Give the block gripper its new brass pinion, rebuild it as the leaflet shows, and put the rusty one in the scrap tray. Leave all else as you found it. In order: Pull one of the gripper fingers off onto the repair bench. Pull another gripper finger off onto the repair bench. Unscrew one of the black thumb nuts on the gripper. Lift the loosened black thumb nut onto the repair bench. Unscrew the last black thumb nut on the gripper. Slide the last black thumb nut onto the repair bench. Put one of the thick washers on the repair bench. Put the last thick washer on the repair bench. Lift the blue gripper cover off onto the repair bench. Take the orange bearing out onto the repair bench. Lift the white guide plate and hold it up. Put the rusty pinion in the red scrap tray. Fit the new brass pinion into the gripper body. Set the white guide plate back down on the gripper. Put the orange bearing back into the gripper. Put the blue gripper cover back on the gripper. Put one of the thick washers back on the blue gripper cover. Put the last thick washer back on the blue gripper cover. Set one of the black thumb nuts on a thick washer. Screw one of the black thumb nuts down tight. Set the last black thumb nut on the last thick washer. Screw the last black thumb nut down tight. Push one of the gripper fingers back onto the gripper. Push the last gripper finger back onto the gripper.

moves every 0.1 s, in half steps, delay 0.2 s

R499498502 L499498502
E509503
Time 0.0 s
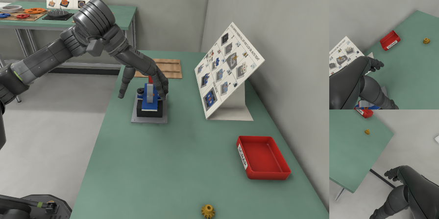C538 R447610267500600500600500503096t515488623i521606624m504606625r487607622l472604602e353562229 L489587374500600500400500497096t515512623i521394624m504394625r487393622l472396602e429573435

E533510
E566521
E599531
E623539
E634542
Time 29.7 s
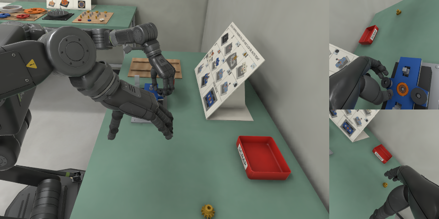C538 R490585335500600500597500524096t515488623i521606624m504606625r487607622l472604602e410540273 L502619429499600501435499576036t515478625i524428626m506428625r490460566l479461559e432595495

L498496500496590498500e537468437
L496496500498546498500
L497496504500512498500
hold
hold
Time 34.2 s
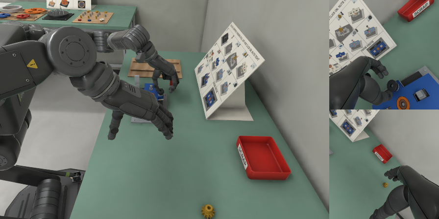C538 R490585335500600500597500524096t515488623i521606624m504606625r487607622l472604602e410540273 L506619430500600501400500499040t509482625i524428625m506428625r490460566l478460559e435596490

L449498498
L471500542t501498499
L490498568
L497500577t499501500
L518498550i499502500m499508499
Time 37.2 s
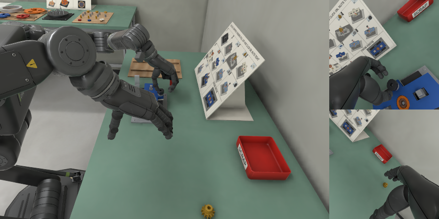C538 R490585335500600500597500524096t515488623i521606624m504606625r487607622l472604602e410540273 L506618430499600501400499500040t510483624i523428625m506428625r490460566l479461560e435597490

L447498498
L471496542t500498500
L492498567t499500500
L498500579
L516498550m499507499
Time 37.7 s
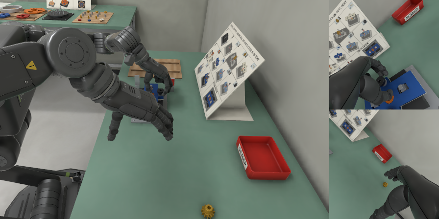C538 R490585334500600500597500524096t515488623i521606624m504606625r487607622l472604602e410540273 L499618426500600500400500500039t515478624i524428625m507422626r490460566l479461560e435597489

L544498513m500502500
L548496462e532484452
L524498429m500499500e533486444
L484498431
L450496452t509492500
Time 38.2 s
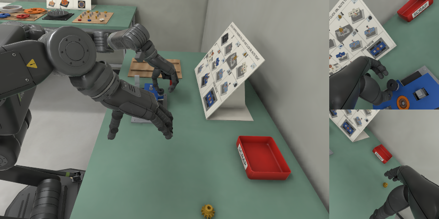C538 R490585335500600500597500524096t515488623i521606624m504606625r487607622l472604602e410540273 L506618430499600501400499500040t510483624i524428625m506429625r490460566l479461560e435596490

L450498500t504495500
L471498544t501499500
L490498570
L497500577m499505499
L506500550m499507499
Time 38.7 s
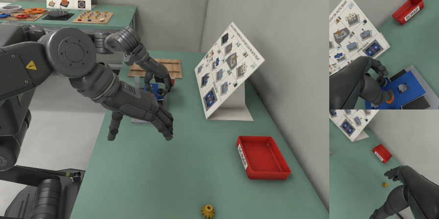C538 R490585334500600500597500524096t515488623i521606624m504606625r487607622l472604602e410540273 L499618426500600500400500500039t516478624i524428625m507421626r490460566l479461560e435597489

L518500514i498507499m500502500
L521496477
L511498460i500501500
L502498469i500499500
hold
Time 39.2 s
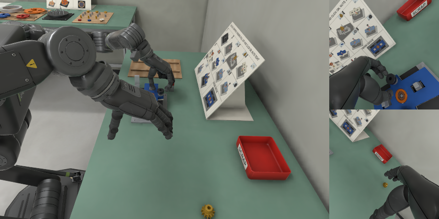C538 R490585335500600500597500524096t515488623i521606624m504606625r487607622l472604602e410540273 L502618431499600500400499500036t515479624i523429625m506428625r490460566l479461560e433597492

L496496500
hold
hold
L498498520e492494517
L500496536
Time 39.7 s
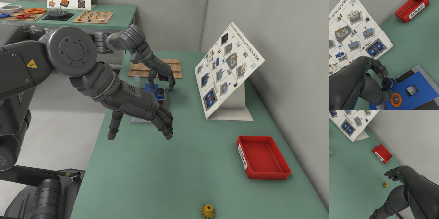C538 R490585335500600500597500524096t515488623i521606624m504606625r487607622l472604602e410540273 L502618428500600500400500500036t515479624i523428625m506428625r490460566l479461560e435597489

L512496533
L525496505
L520498463
L502498431500500498500
L468496435
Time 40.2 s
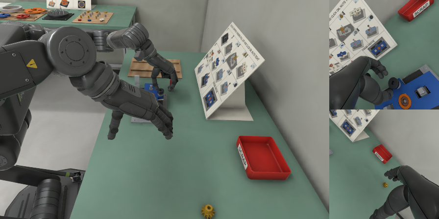C538 R490585335500600500597500524096t515488623i521606624m504606625r487607622l472604602e410540273 L505618432499600500400499500037t515479624i523428625m506428625r490460566l479461560e434596492

L447496462t508492500
L455498513t502497500
L478498551t500499500
L495498571
L501500572e473496546
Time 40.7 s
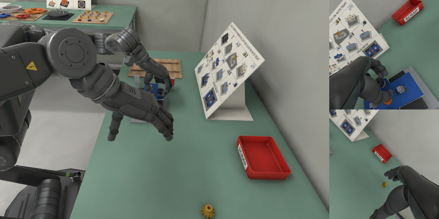C538 R490585334500600500597500524096t515488623i521606624m504606625r487607622l472604602e410540273 L498617424501600500400501500038t516478625i523427625m507424626r490460566l479461560e436597488

L525500541i499505500m499506498
L548498498i499507500m500501500
L542498451i500502500
L513498426
L470496435i500499500
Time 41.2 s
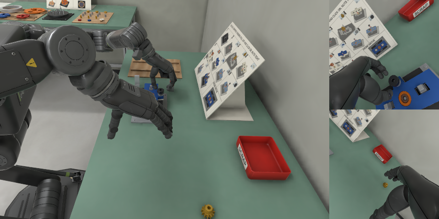C538 R490585335500600500597500524096t515488623i521606624m504606625r487607622l472604602e410540273 L505618433500600500400500500036t515479625i523429626m506428625r490460566l479461560e433596493

L445496462t508492500
L455498513
L478498551t501499500
L495498571e472498550
L501500574t499500500m498507498
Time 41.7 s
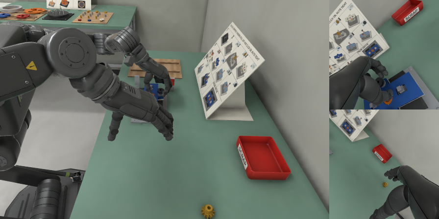C538 R490585334500600500597500524096t515488623i521606624m504606625r487607622l472604602e410540273 L498617424501600500400501500038t516478624i523428626m508424626r490460566l479461560e436597488

L525500541m499507498
L548498498i499507499m500501499
L542496451i500502500
L513496426
L472496435t504498500i500499500m500499501
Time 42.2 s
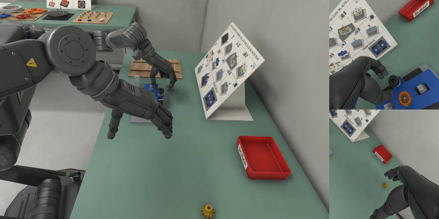C538 R490585335500600500597500524096t515488623i521606624m504606625r487607622l472604602e410540273 L505618432500600500400500500035t515478624i523428625m506429625r490460566l479461560e433597493

L445496462t509492500
L454498516t503497500
L478498553t500499500e477500545
L497498573t499500500
L503500572m498508498
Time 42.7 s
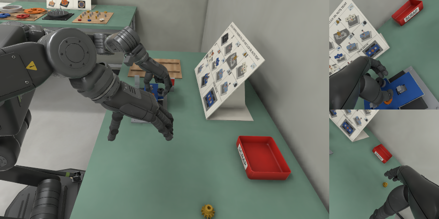C538 R490585334500600500597500524096t515488623i521606624m504606625r487607622l472604602e410540273 L498617423501600500400501500037t516478625i524428625m507427626r490460566l479461560e436597487

L525500539
L548498496i499506499m500501499
L542496451i500502500
L515498428m500499500
L485498445i500499501
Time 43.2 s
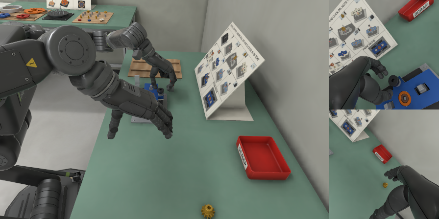C538 R490585335500600500597500524096t515488623i521606624m504606625r487607622l472604602e410540273 L505617432500600500400500500036t515478625i523428625m506428625r490460566l479461560e433597493

L471496479t507492500i500499500
L474498519
L488500536t500499500
L497500529
hold
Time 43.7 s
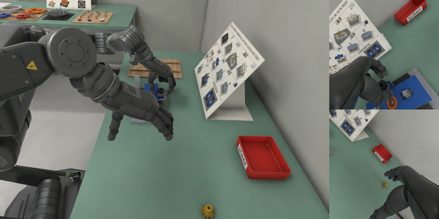C538 R490585335500600500597500524096t515488623i521606624m504606625r487607622l472604602e410540273 L502618426500600500400500500036t516478625i524428625m506428625r490460566l479461560e436597487

L498498500
Lt500497500i500503500m500502501
Lt500494500i500505500m500504501
Li500505500m500505500
Lt500495500i500505500m500506500
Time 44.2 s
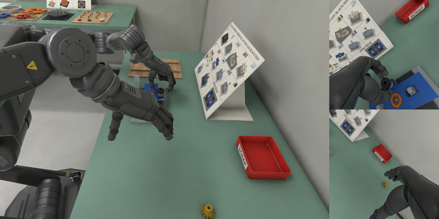C538 R490585335500600500597500524096t515488623i521606624m504606625r487607622l472604602e410540273 L502618428500600500400500500034t515477625i524429625m506428625r490460566l479461560e435597490

Lt500495500i500505500m500506500
Lt500500499i500505500m500505500
Li500505500m500501500
Lt501487496i499505498m500505497r500500499l500500499
Lt502474492i499509496m500510495r500500497l500500497
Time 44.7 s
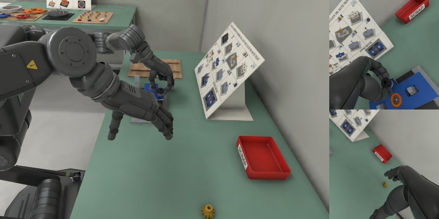C538 R490585335500600500597500524096t515488623i521606624m504606625r487607622l472604602e410540273 L502618428500600500400500500023t515473625i524436626m506436626r490460566l479461560e435597490

Lt502474492m500511496l501500497
L496496502500498500500t502477493m500510496r500500497
L498494502500484500500i498509497r500500497l501499497
L498490500500466500500i498510497m499511495e514486480
L498492500500432500500t502477492i498511497r500500497e525478459
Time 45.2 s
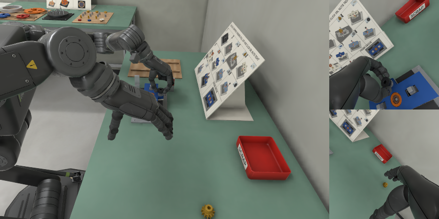C538 R490585335500600500597500524096t515488623i521606624m504606625r487607622l472604602e410540273 L502618428500600500400500498020t515470624i525436625m506436625r490460563l479461557e435597490

L498496500500404500500t502475491i498512497m500512495r500500497l500500498e535450443
L498498498500388500500t503474490i498513496m500513494l500500498e538422431
L498496502502392500500t503471489i497514495m500514494r500499497l500500498e534412427
L496494502502428500500t503470488m499515494l500499498e520440449
hold
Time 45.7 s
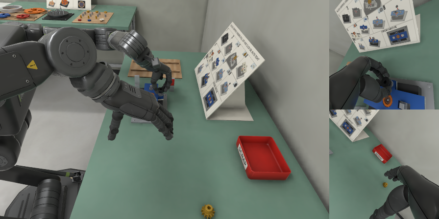C538 R490585335500600500597500524096t515488623i521606624m504606625r487607622l472604602e410540273 L502617428500600499426500433019t515470624i524436625m506436625r490460559l479460553e441588479

L498498504500494500500r500499499l500499499
hold
hold
L498490500t502473489m500513494r499499499l500499500
L494482499500502500500t502475491i498513496m501512495e500478500
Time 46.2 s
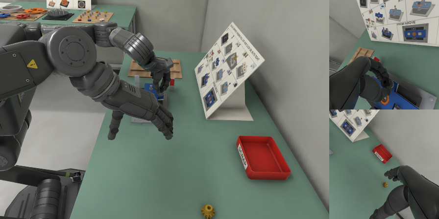C538 R490585335500600500597500524096t515488623i521606624m504606625r487607622l472604602e410540273 L502617428500600500443500418019t515470624i523436625m505436625r490458557l478459551e444580473

L478474485500508500500t502476492i498512496r500499499e498458502
L457474465500512500500t502477492m500511495e496446500
L433480444500516500500t502478492i499511496e497438490
L417488429500516500500e497434478
L408494424500516500500t501478493m500510496e496430468
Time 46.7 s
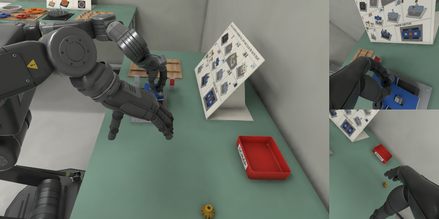C538 R490585335500600500597500524096t515488623i521606624m504606625r487607622l472604602e410540273 L497613423500600500438500421019t515470624i523436625m506436625r490457556l478458551e444574473

L408498422500516500500t501479493i498510497e495428456
L408508422500518500500e494432446
L413522428500516502500e499462442
L426550440500516502500e510512452
L444576456500516502500e518548462
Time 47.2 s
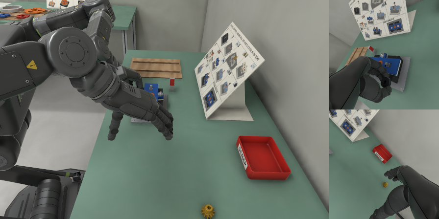C538 R490585335500600500597500524096t515488623i521606624m504606625r487607622l472604602e410540273 L474613404501600501427502432019t515470624i524436625m505436625r490457556l478458551e442556465

L469592476500518502500e520576481
L489588491498516500500e516594500
L498570500498510500500e511590509
L498544502t501484496i499508498m500508497e504558503
L498520502t500495499i500503499m500503499
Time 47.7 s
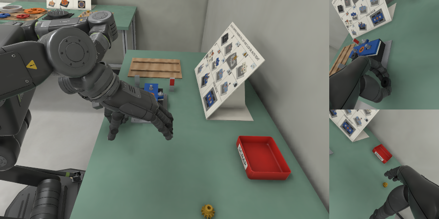C538 R490585335500600500597500524096t515488623i521606624m504606625r487607622l472604602e410540273 L465633396500600501418501442019t515470624i524436625m505436625r490457556l478458551e446568458

Lt500501500i500499500m500499500
Li500498500
Lt500501500i500498500m500498500
Lt500502500i500498500m500498500
Lt500506500i500495500m500494500r500501501l500501501
Lt500512500i500491500m500491500r500503503l500500503
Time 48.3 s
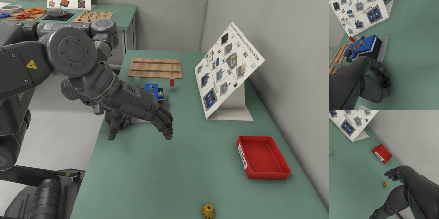C538 R490585335500600500597500524096t515488623i521606624m504606625r487607622l472604602e410539273 L465637396500600501418501443024t515472624i524434625m505434626r490457556l478458551e446576458

Lt500512500r500502506l500501504
Lt500510500m501496500r500501504l501503504
Lt500506499i499499500r500500503l501502505
Lr500500502
Lt500498500r500500502
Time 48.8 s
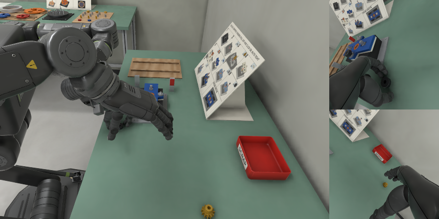C538 R490585335500600500597500524096t515488623i521606624m504606625r487607622l472604602e410539273 L465638396500600501418501443046t515485624i524425625m506425626r490460561l478461556e446576459

Lt500496501r500500502l500500502
Lt500495501r500500502
Lr500500502
Lr500500502
hold
hold
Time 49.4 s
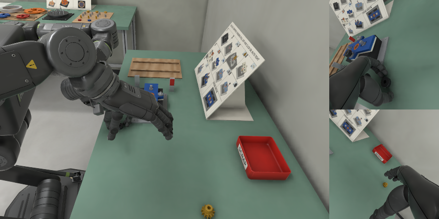C538 R490585335500600500597500524096t515488623i521606624m504606625r487607622l472604602e410539273 L465637396500600501418501443044t515483625i523425625m506425626r490460564l478461560e446576458

hold
Lt500498500
hold
Lt500498499
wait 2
L498474502t500501500
L498450504
L501432506
L501430510500502500500e495456511
L504430514500516500500e487430526
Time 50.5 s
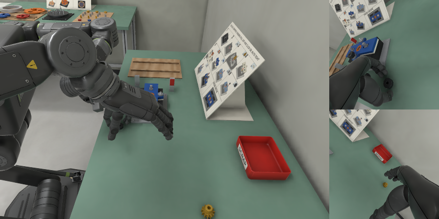C538 R490585335500600500597500524096t515488623i521606624m504606625r487607622l472604602e410539273 L465633396500600501418501443041t515481624i523425625m506425626r490460566l478461560e446574459

L508432519500532500500t500498500i500502500m500503499e479418539
L514434531500540500500t500497500i500501500m500502499e473432558
L515444539500540500500t500490499i500505500m500505499r500500498l501500498e473462574
L522454548500540500500t500500501i500501500m500500501r499500500l501500500e470478582
L527468555500540500500t500493499i500504499m500504499r500500499l500500499
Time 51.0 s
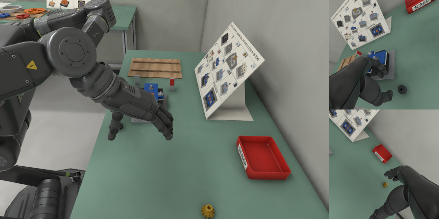C538 R490585335500600500597500524096t515488623i521606624m504606625r487607622l472604602e410540273 L467616400500600501409501459039t515480624i523426625m506427625r490460566l478461560e442558468

L530482561500540500500t500504500i500499500m500499500r500500501l500500501
L530490563498540500500t500503500m500499500
L530500565498542500500m500498501
L532506565500542500500
L530516563500542500500
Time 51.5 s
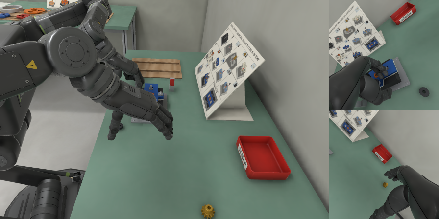C538 R490585335500600500597500524096t515488623i521606624m504606625r487607622l472604602e410540273 L474609414500600501400500493034t515477624i523428625m506428625r490460565l479461559e433557490

L527526555500540500500
L519540540500540500500
L511546525500544500500e476528531
L503532512500558500500e477516527
L499510506500574500500e482516520
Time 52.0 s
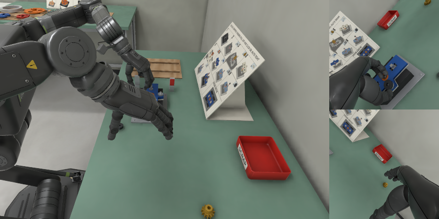C538 R490585335500600500597500524096t515488623i521606624m504606625r487607622l472604602e410540273 L481615428500600500404500529037t515479624i523428625m506428625r490460566l479461560e424567507

L496500502498584500500e491522511
L498496502498586498500
L498498500500586498500e520558485
L498498500500596500500e536586467
L498500500500606500500
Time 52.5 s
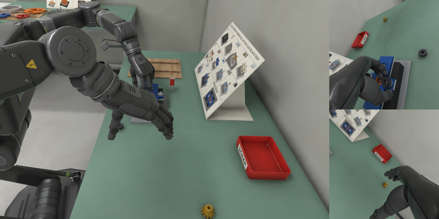C538 R490585335500600500597500524096t515488623i521606624m504606625r487607622l472604602e410540273 L482619429500600500440500580037t515479624i523428625m506428625r490460566l479461560e421572510

L498498502498588500500
L498496500500546500500
hold
hold
hold
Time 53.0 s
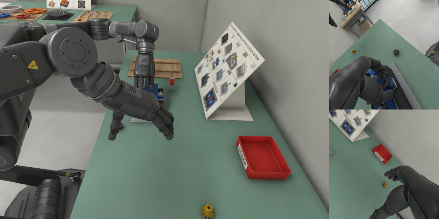C538 R490585335500600500597500524096t515488623i521606624m504606625r487607622l472604602e410540273 L482619429500600499507501600037t515479624i523428625m506428625r490460566l479461560e429585501

L498500502
L500502500t500497500i500502500m500503500
Lt500495500i500504500m500505500
Li500505500m500505500
Lt500496500i500504500m500505500
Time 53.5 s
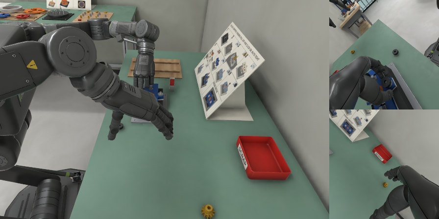C538 R490585335500600500597500524096t515488623i521606624m504606625r487607622l472604602e410540273 L482619429500600500507500600036t515479624i523428625m506428625r490460566l479461560e429585501

Lt500497500i500505500m500505500
Lt500497500i500505500m500505500
Lt500496500i501500500m500500499
Lt500495499i500503499m500504498
Lt502481494i499509497m499510496r500499498l500500498
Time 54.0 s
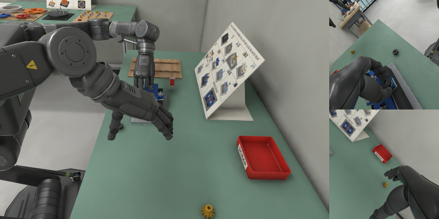C538 R490585335500600500597500524096t515488623i521606624m504606625r487607622l472604602e410540273 L482619428500600500507500600024t515473624i524434626m506435626r490460566l479461560e430585501

Lt503470488i498516494m499516493r500500497
L496498500500492498500t504468486i497518494m499517492l501500497
L496498502500456498500m500517492r500500497
L498496502500418500500m500517493r500500497l501499497
L498496502500400500500
L496498500500402500500i497518494r500500497l500500498
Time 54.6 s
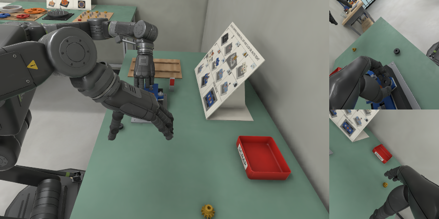C538 R490585335500600500597500524096t515488623i521606624m504606625r487607622l472604602e410540273 L482619429500600500496500600019t515470624i524435625m506436625r490460563l479461557e428585503

L498498500500406498500l500500498
L498498500500408498500e498502502
L498498500500408498500r500499498l500499498e514540484
L498498500498398500500e532546464
L498498502498392500500t502474490i498514495m499513494
